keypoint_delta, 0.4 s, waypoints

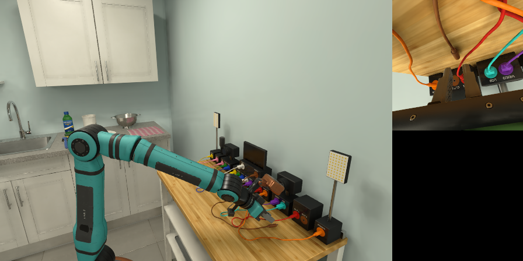R 275 573 733, 73 68 11, -16 1 99, 19. Camera 1482, -1 27 96, 100 3 0

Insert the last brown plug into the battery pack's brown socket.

R497513496500501501497500510
